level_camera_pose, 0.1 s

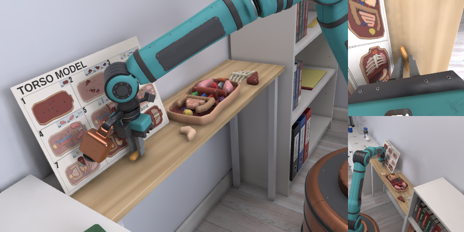R -173 519 798, 0 99 12, 88 6 -47, 15. Camera 1292, -6 47 88, 99 13 0
R457630449500599512588506453015

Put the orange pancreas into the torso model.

R462618450500599511585506448014
